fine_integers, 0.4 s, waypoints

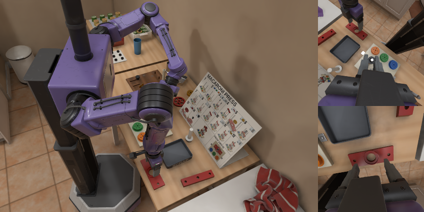R 318 -214 848, 0 0 -100, 40 -92 0, 75. L 356 33 995, -38 -52 -77, -81 59 0, 19. Base. Camera 287 -721 1825, 6 67 -74, 100 -3 5
31754,-21408,84833,-30724,-6443,39,7469,35632,3261,99481,11301,-22204,4065,1868,0,0,0

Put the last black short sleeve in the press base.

31733,-21379,84861,-30723,-6442,40,7469,35610,3335,90162,11440,-22147,4046,0,14,0,-10
